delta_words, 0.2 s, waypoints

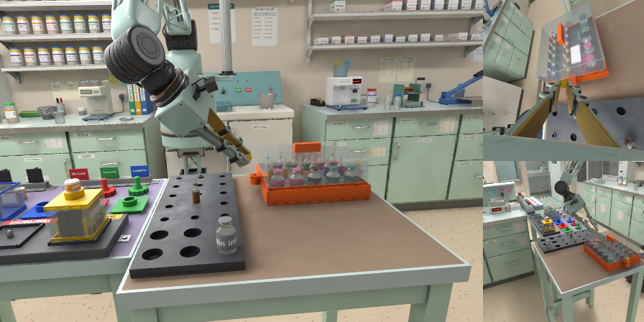R -9 206 747, 57 71 41, -5 53 -85, 16. Base. Camera 306, -1 29 96, 100 3 0

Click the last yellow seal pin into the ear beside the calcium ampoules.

R right 10 down 2 near 3 tipnear 13 ccw 11 tipright 8 close 4 B500500500
